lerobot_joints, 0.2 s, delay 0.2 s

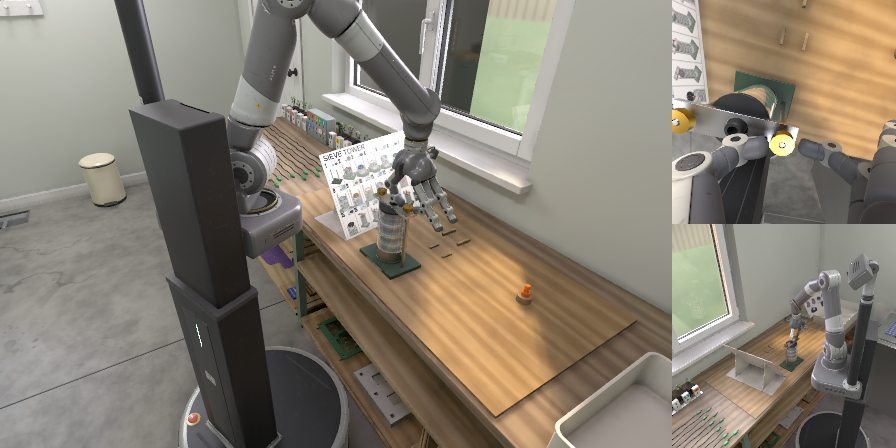R joints 56 13 17 124 -19 52 49, 379 -275 228, 0 0 -100, -15 -99 0, 33, tips 0 -29 158, 30 123 159, 0 27 160, -30 122 160. Torso joints 804. Base. Camera -479 -742 780, 64 55 -53, 65 -76 0
{"j1.pos": 56.2, "j2.pos": 12.5, "j3.pos": 17.0, "j4.pos": 123.9, "j5.pos": -19.0, "j6.pos": 51.6, "j7.pos": 49.5, "grip.pos": 22, "thumb_x.pos": 0.0, "thumb_y.pos": -29.5, "thumb_z.pos": 157.6, "index_x.pos": 30.3, "index_y.pos": 122.8, "index_z.pos": 158.7, "middle_x.pos": 0.0, "middle_y.pos": 27.1, "middle_z.pos": 159.9, "ring_x.pos": -30.3, "ring_y.pos": 121.9, "ring_z.pos": 159.5, "t1.pos": 804.1, "forward.pos": 0.0, "left.pos": 0.0, "turn_left.pos": 0.0}

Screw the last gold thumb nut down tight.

{"j1.pos": 61.0, "j2.pos": 13.2, "j3.pos": 22.4, "j4.pos": 123.5, "j5.pos": -20.9, "j6.pos": 52.1, "j7.pos": 3.4, "grip.pos": 22, "thumb_x.pos": 0.0, "thumb_y.pos": -29.4, "thumb_z.pos": 158.1, "index_x.pos": 30.3, "index_y.pos": 125.4, "index_z.pos": 156.9, "middle_x.pos": 0.0, "middle_y.pos": 27.0, "middle_z.pos": 160.0, "ring_x.pos": -30.3, "ring_y.pos": 124.6, "ring_z.pos": 156.9, "t1.pos": 804.1, "forward.pos": 0.0, "left.pos": 0.0, "turn_left.pos": 0.0}
